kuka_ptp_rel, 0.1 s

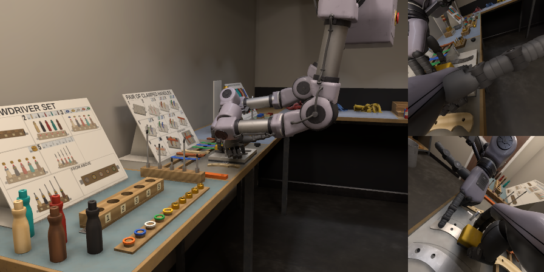R joints 26 -7 55 -149 85 81, 490 -5 895, 0 1 -100, -13 99 1, 33, tips 12 21 124, 22 69 125, 5 70 125, -12 43 56, -28 40 51. L joints 1 1 82 -145 79 120, 372 68 856, -27 -5 -96, -50 86 9, 78, tips 122 -1 32, 31 -148 92, 5 -40 64, -11 -38 59, -27 -36 55. Torso joints 763. Base. Camera -133 1267 1196, 49 -86 -18, -87 -49 0

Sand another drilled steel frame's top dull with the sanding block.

R: GRIP(18.7)
L: GRIP(62.6)
